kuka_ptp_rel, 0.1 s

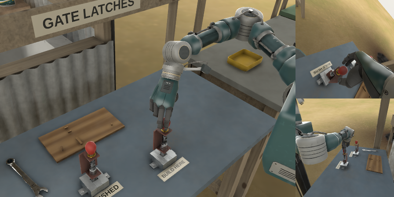R joints 100 38 -99 111 119 -55 -40, 419 30 192, 0 0 -100, -23 97 0, 45, tips 15 17 124, 24 77 125, 7 77 125, -10 40 66, -21 39 60. Torso joints 721. Base. Camera 102 683 837, 41 -68 -61, -84 -55 5

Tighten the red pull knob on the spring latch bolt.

PTP_REL {A1 -1.75, A2 -3.20, A3 2.14, A4 -4.31, A5 2.37, A6 -8.04, A7 -10.82}
GRIP(45.3)
